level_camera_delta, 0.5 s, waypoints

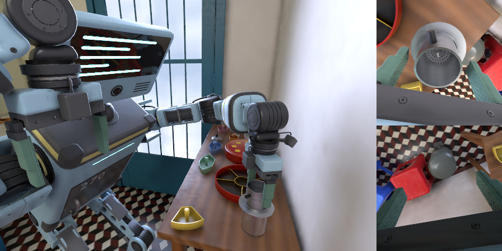R -191 154 278, 0 100 0, 48 0 88, 102. L 183 339 426, 1 100 -1, 8 -1 -100, 85. Base. Camera 472, -1 33 94, 100 2 0

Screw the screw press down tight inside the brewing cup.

R551581494525551526483 L507446514499500501500 B500500500
